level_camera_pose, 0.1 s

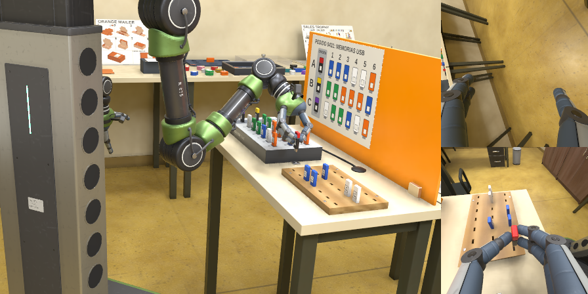R 230 390 1297, 9 62 -78, -98 -10 -19, 5, tips 0 -11 145, 12 11 146, -12 10 146. L -372 563 1813, 27 69 67, -26 72 -64, 126, tips 0 75 145, 12 -74 147, -12 -74 147. Base. Camera 1263, 2 31 95, 100 -5 0
R557597574509562422402490481005t500500500i500500500m500500500 L407641703527569567474572436126t500500500i500500500m500500500 B500500500

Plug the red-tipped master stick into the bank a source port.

R557588579509562422402490481000t500506498i500495498m500495498
